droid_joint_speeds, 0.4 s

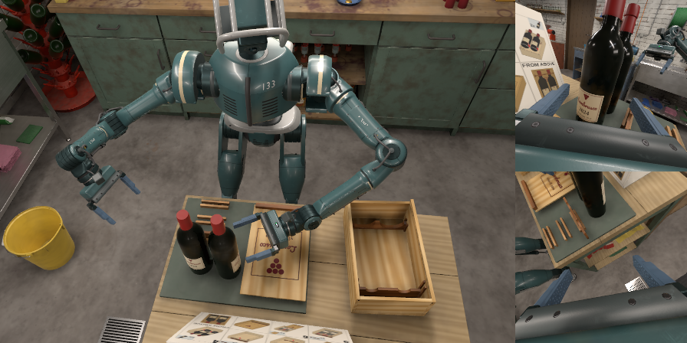R joints 35 58 -8 95 -87 100 -50, 465 -351 169, 19 54 -82, 94 -33 0, 110. L joints 75 45 -104 99 -118 -21 11, 530 26 131, 46 -89 -3, -89 -46 -1, 110. Torso joints 330. Base. Camera 1056 194 1158, -60 -12 -79, -13 99 -5

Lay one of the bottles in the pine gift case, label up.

[0.00, 0.00, 0.00, 0.00, 0.00, 0.00, 0.00, 0.00, 0.01, -0.07, -0.09, -0.12, -0.09, -0.16, 0.14, 0.00, 0.000, 0.000, 0.000, 0.000]
